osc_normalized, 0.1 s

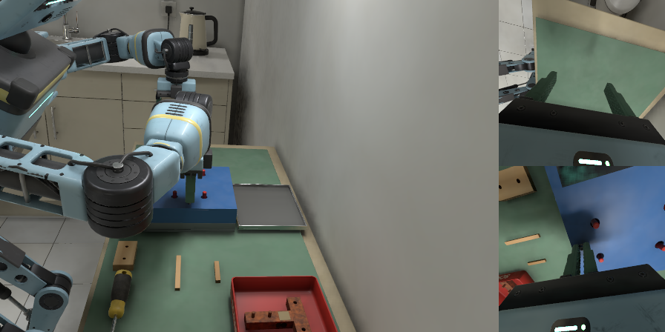R 496 -87 902, 0 1 -100, 2 100 1, 8. L 459 319 940, 1 0 -100, 100 -1 1, 90. Base. Camera 468 -926 1393, 17 88 -43, 99 -14 9

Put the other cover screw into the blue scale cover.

[0.000, -0.001, -0.014, 0.000, 0.000, 0.000, 1.00, 0.000, 0.000, 0.000, 0.000, 0.000, 0.000, -0.64, 0.000, 0.000, 0.000]
